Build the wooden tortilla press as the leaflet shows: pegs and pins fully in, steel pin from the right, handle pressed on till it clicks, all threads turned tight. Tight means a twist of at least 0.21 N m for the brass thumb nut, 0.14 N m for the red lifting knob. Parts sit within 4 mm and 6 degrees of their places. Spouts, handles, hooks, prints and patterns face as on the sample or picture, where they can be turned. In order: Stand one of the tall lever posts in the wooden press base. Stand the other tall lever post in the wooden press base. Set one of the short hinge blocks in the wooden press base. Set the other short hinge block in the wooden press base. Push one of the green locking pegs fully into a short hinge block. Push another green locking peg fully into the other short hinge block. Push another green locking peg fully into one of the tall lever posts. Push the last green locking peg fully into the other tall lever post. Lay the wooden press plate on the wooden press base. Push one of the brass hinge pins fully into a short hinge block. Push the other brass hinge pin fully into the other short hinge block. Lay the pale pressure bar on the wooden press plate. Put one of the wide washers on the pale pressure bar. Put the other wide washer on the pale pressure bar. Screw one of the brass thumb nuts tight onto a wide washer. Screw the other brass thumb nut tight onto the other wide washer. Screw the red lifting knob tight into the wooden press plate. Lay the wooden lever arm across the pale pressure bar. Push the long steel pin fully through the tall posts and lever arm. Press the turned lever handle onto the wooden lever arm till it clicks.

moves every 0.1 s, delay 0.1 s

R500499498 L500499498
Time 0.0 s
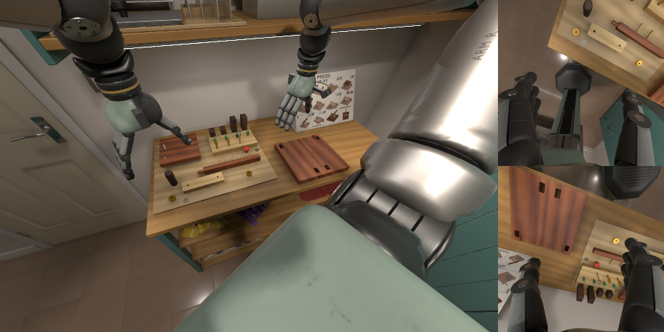C549 R541583385500600500426500433126t500425645i523574647m500574647r477574647e583495322 L444571321500600499575501567126t500576645i523426647m500426647r477426647e430484243 E459548

E510498
E535494
E568488
E599483
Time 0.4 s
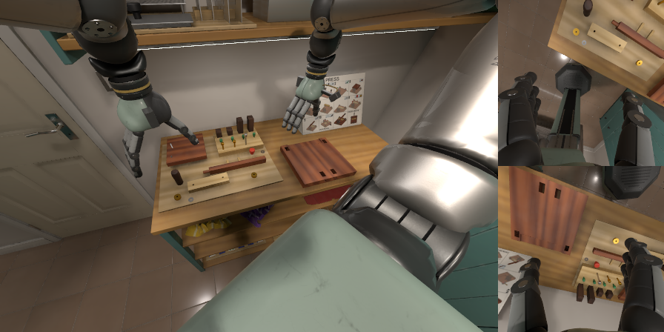C548 R552583381500600500421500438126t500425645i523574647m500574647r477574647e589496316 L451571325500600499579501561126t500576645i523426647m500426647r477426647e431484248 E463548

E617479
E617479
E599483
E565489
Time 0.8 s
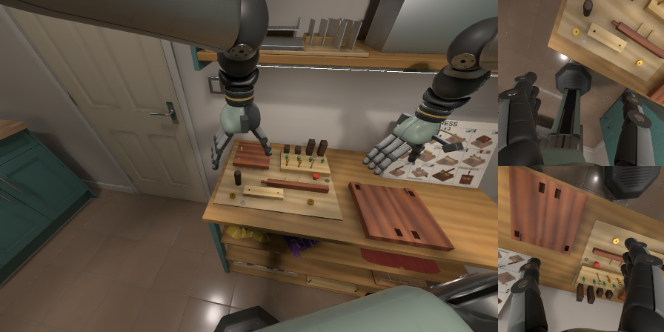C543 R616585339500600500402500481126t500425645i523574647m500574647r477574647e619497264 L500573336499600499598501518126t500576645i523426647m500426647r477426647e448486276 E490543

hold
hold
hold
hold
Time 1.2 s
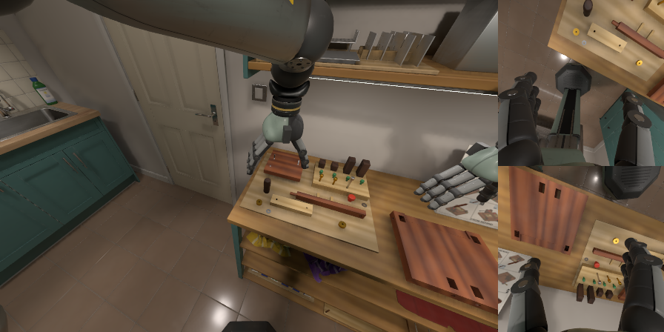C542 R633586318500600500400500498126t500425645i523574647m500574647r477574647e623498244 L518573334499600499600501501126t500576645i523426647m500426647r477426647e456487284 E500541

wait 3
L499500499
L501501498500499499500
L504503497500497498500
L506506496500496498500
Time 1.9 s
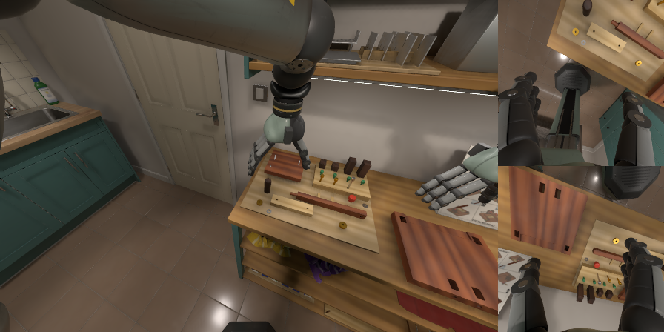C542 R633586318500600500400500498126t500425645i523574647m500574647r477574647e623498243 L519574334500600499600500502126t500576645i523426647m500426647r477426647e456487284 E500541

L508508495499495497500
L512510494499493495500
L515511494498491494500
L518512492498489494500
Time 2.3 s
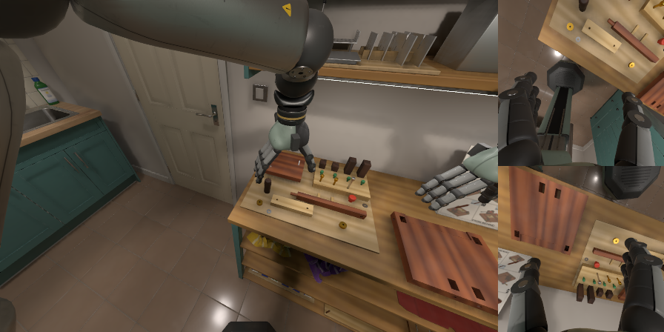C542 R633586318500600500400500498126t500425645i523574647m500574647r477574647e623498243 L524578332506600498599495511126t500576645i523426647m500426647r477426647e455490288 E500541

L520512491497488493500
L522511490496486491500
L524510489495484490500
L526508488494482489500e491526523
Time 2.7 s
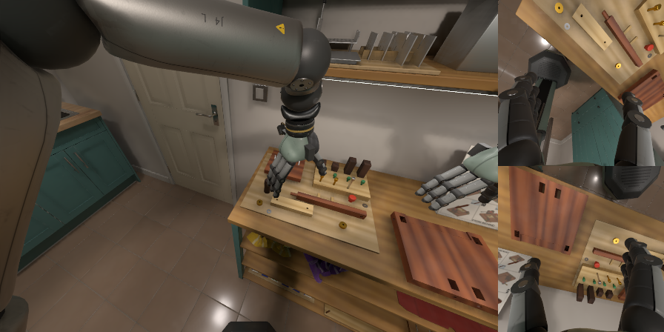C542 R633586318500600500400500498126t500425645i523574647m500574647r477574647e623498243 L534583328517598495594485531126t500576645i523426647m500426647r477426647e452496295 E500541

L527505488493479488500e490529524
L528502489491477487500e490531523
L528499490489476486500e490533522
L527495492487473485500e488536521
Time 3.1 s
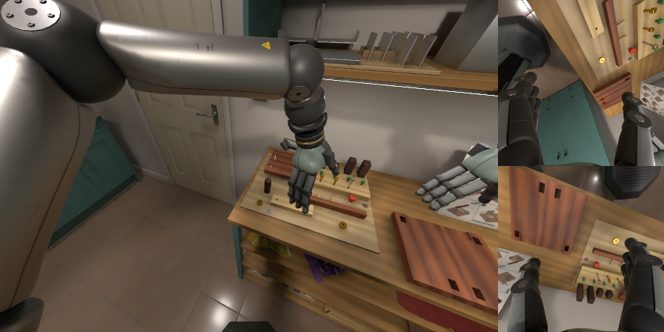C542 R633586318500600500400500498126t500425645i523574647m500574647r477574647e624498243 L547585324536593493575475561126t500576645i523426647m500426647r477426647e448508304 E500541

L525491496485471485500e487539520
L522487500482470484500e487540518
L519484504479468483500e486544517
L515481510477466483500e485545514
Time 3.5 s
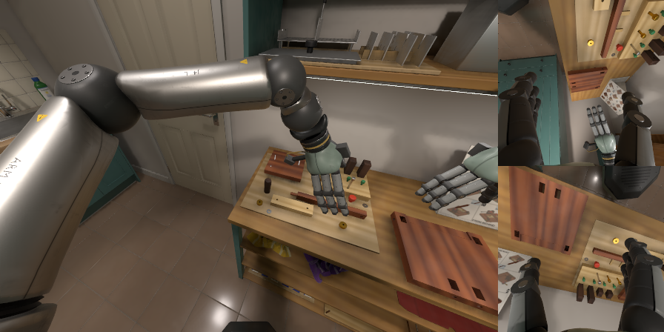C542 R633586318500600500400500498126t500425645i523574647m500574647r477574647e623498243 L558581323560580493536481591126t500576645i523426647m500426647r477426647e442523313 E500541

L509479516474464483500e486547511
L503479522472464482500e485549508
L496480529470463481500e484551505
Re500501503 L488481535468463481500e483552502
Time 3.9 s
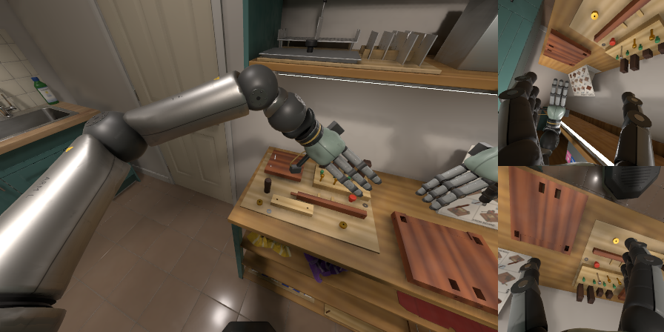C542 R633585318500600500400500498126t500425645i523574647m500574647r477574647e623498243 L563571332579561503482518597126t500576645i523426647m500426647r477426647e435543317 E500541

L480484540467463480500e482551498
L471489545465462479500e481552494
L463496547465463479500e483549491
L455502550465463479500e484548488
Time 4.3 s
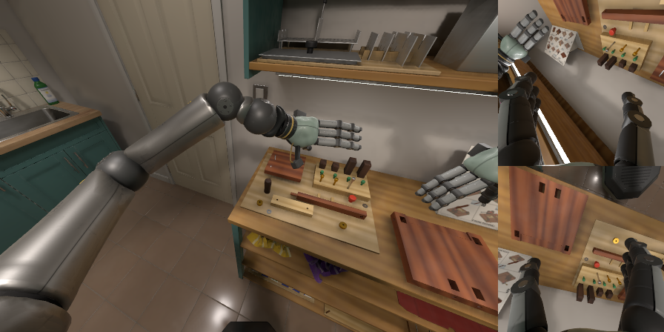C542 R633586318500600500400500498126t500425645i523574647m500574647r477574647e624498243 L553566351587542525451569554126t500576645i523426647m500426647r477426647e427565317 E500541

L448508550465463478500e482548484
L441514548466463477500e483545481
L434521546468463477500e483544478
L431526540470464478500e484539477
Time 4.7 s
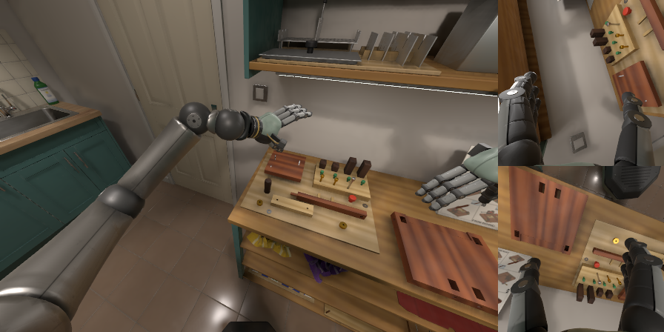C542 R633586318500600500400500498126t500425645i523574647m500574647r477574647e624498243 L530570373578535552468594486126t500576645i523426647m500426647r477426647e419585310 E500541

L426531535471463477500e484536475
L425533529474464478500e485533475
L423536522476465479500e486530474
L423537516479466480500e486526473
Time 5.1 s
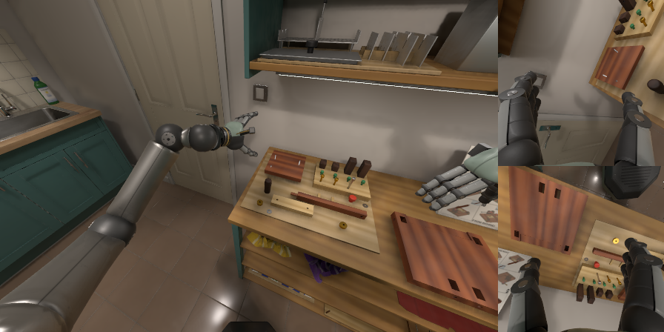C542 R633586318500600500400500498126t500425645i523574647m500574647r477574647e624498243 L498584389556539574519580443126t500576645i523426647m500426647r477426647e412601299 E500541

L425536510482467481500e487523473
L428536504484468483500
L431534499486470485500
L437531495488472486500
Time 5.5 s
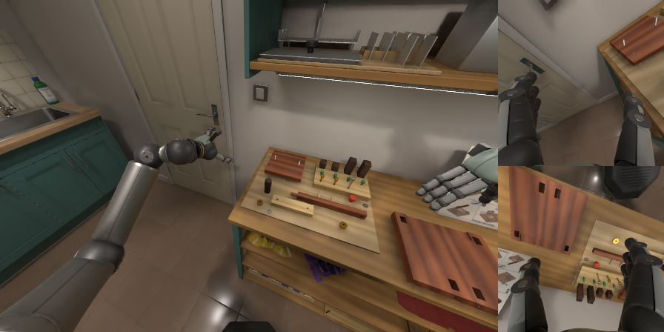C542 R633586318500600500400500498126t500425645i523574647m500574647r477574647e624498243 L465600393529548583566552446126t500576645i523426647m500426647r477426647e406612287 E500541

L441528492490473487500e491512479
L447525490492476490500e490509481
L452522489494479492500e492508483
L459518489495482493500e494507485
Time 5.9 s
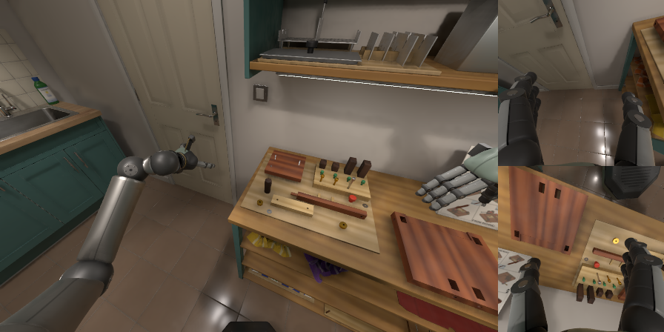C542 R633586318500600500400500498126t500425645i523574647m500574647r477574647e624498243 L440613390507556582590532470126t500576645i523426647m500426647r477426647e402618277 E500541

L465514489496484494500e495505488
L472511490497487495500e495503490
L479509492498490497500
L486505494499494498500
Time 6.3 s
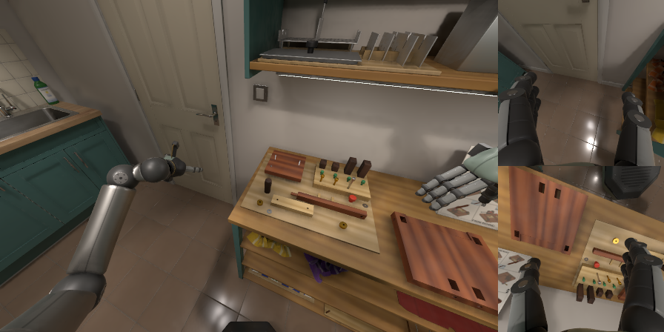C542 R633586318500600500400500498126t500425645i523574647m500574647r477574647e624498243 L426619385495561579597522489126t500576645i523426647m500426647r477426647e399620271 E500541

L493502496499497499500
hold
hold
hold
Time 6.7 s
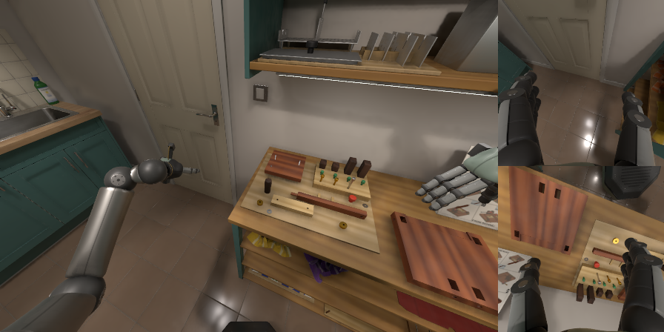C542 R633586318500600500400500498126t500425645i523574647m500574647r477574647e624498243 L423621384492562578597521493126t500576645i523426647m500426647r477426647e399621270 E500541

hold
hold
L499498498
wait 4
R500499498
R502499497501499500500
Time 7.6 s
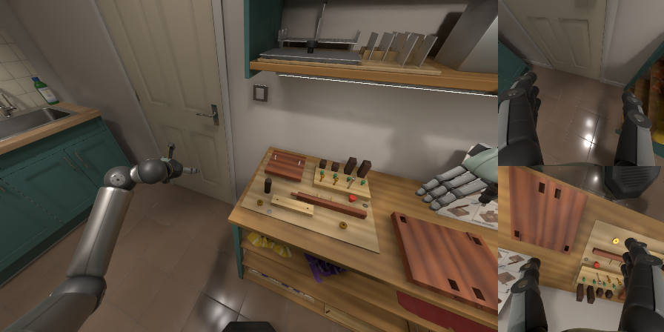C542 R633586318500600500400500498126t500425645i523574647m500574647r477574647e624498243 L423620384492562578597521493126t500576645i523426647m500426647r477426647e400621270 E500541

R504500496502498500500
R505500495502498500500
R507501494502497501500
R508502493502496501500
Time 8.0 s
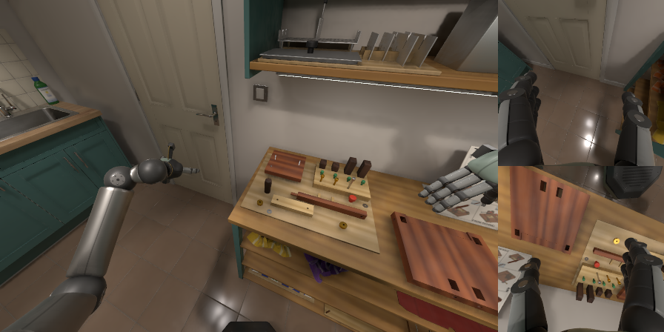C542 R635586317500600502400500496126t500425645i523574647m500574647r477574647e625499241 L423620384492562578597521493126t500576645i523426647m500426647r477426647e400621270 E500541

R509503492503495501500
R510504491504495501500
R511506490504494501500
R510508490504492501500e510513485
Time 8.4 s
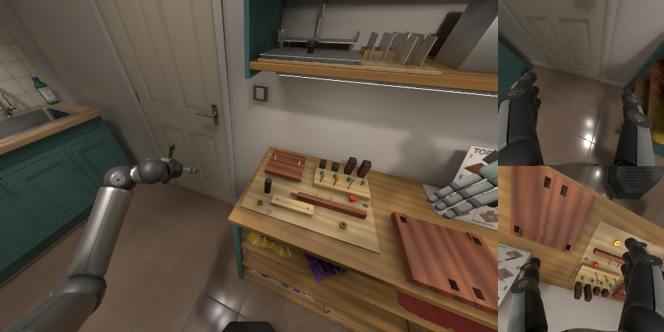C542 R639588314497600506401498489126t500425645i523574647m500574647r477574647e628502235 L423620384492562578597521493126t500576645i523426647m500426647r477426647e400621270 E500541

R509510491505491501500e511516484
R508512491505491501500e511518484
R507513492506490501500e510519485
R504515493506488502500e511521485
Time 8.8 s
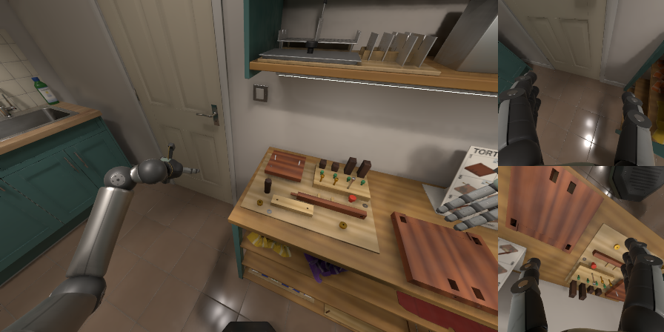C542 R644592311494599513403497476126t500425645i523574647m500574647r477574647e632508228 L423620384492562578597521493126t500576645i523426647m500426647r477426647e400621270 E500541

R502518495506487502500e511523486
R500520497507486501500e511525489
R497521500507485500500e511527490 L499499499
R493521503508484500500e510528493
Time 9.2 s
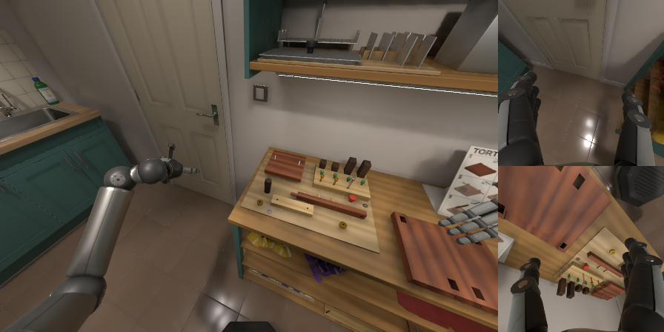C542 R645600309488597521409498458126t500425645i523574647m500574647r477574647e637518222 L423620384492562578597521493126t500576645i523426647m500426647r477426647e400621270 E500541

R489522506508482500500e510530495
R486522509508481500500e510531499
R483521513509480499500e509531502
R480520516509479498500e508529506
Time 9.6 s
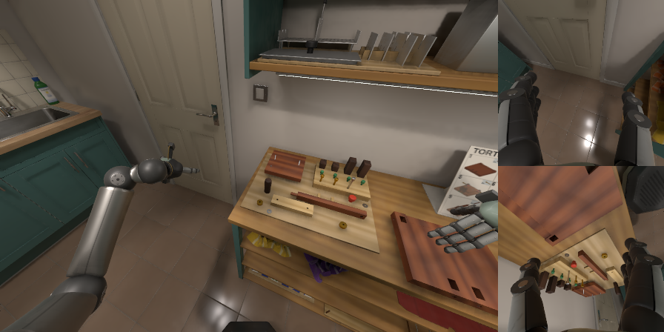C542 R641610312482594528423504436126t500425645i523574647m500574647r477574647e641531219 L423620384492562578597521493126t500576645i523426647m500426647r477426647e400621270 E500541

R476517518509479497500e508529507
R473515520510478496500e507528509
R472513522511477496500e505525513
R471511524511476495500e504523518
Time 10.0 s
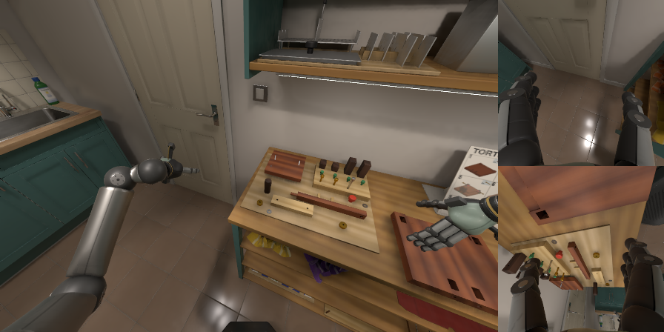C542 R632618320475591534448517416126t500425645i523574647m500574647r477574647e644543222 L423620384492562578597521493126t500576645i523426647m500426647r477426647e399621270 E500541

R469507525511476494500e504519519
R468504526511476492500e503517522
R468502525511476491500e501515523 Le496497499
R467501528512475489500e501512527
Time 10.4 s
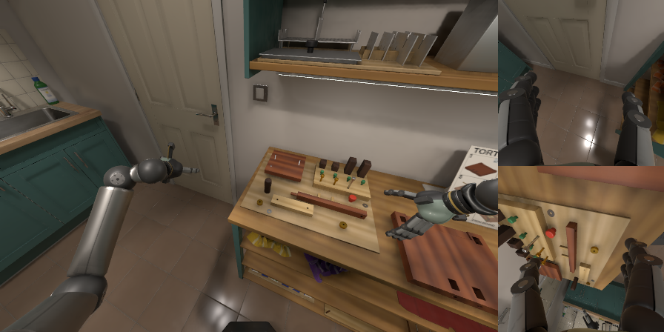C542 R619622332470587539482535408126t500425645i523574647m500574647r477574647e645551229 L423620384492562578597521493126t500576645i523426647m500426647r477426647e400621271 E500541

R465499532514474485500
R462503536514472480500
R463501540515472476500e494499546 Le500499500
R464501540514474474500e491494547
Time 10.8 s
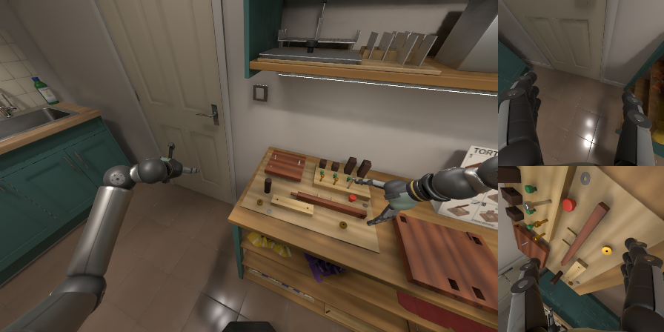C542 R604623346473586544527550418126t500425645i523574647m500574647r477574647e645555243 L423620384492562578597521493126t500576645i523426647m500426647r477426647e400621271 E500541

R466498540515476471500e487489549
R468498534514479472500e486489546
R472496529513483475500e485489540
R474493525513485476500e484489537
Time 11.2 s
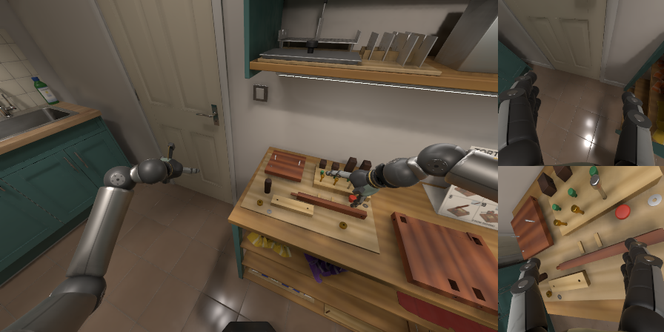C542 R590624362489583554571545446126t500425645i523574647m500574647r477574647e641552262 L423620384492562578597521493126t500576645i523426647m500426647r477426647e400621270 E500541

R476491522512486477500e483489534
R477490519511487479500e483488530
R479489516510489481500e483490528
R481488513510490482500e484490524
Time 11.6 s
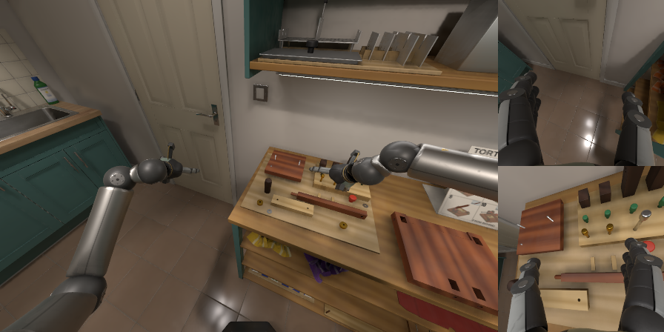C542 R580620372503574568592524470126t500425645i523574647m500574647r477574647e634547276 L423620384492562578597521493126t500576645i523426647m500426647r477426647e400621270 E500541

R483489510509492485500e485491521
R485489509508493487500e486491518
R488491506506494488500
R490491505505495490500
